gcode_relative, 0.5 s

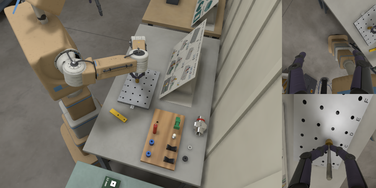R 400 -166 75, -1 0 -100, -80 60 0, 2, tips 0 -9 145, 0 9 146. L 346 218 396, 0 0 -100, 0 -100 0, 126, tips 0 75 146, 0 -74 147. Base. Camera -55 -905 1207, 30 46 -84, 84 -55 0

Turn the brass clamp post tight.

T1 G91 G1 X0.0 Y0.8 Z-0.6 A0.0 B0.1 C-64.3 S0.5
T2 G91 G1 X0.1 Y1.0 Z-0.3
